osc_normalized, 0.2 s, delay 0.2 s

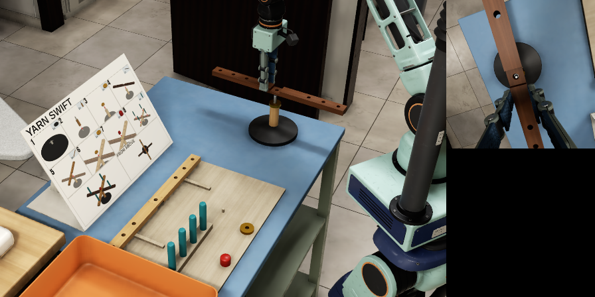R 578 97 175, -1 0 -100, -54 84 1, 29. Base. Camera -788 954 1191, 70 -36 -62, -46 -89 1

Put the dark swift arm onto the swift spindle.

[0.017, 0.006, -0.015, 0.000, 0.000, 0.000, 1.00, 0.000, 0.000, 0.000]
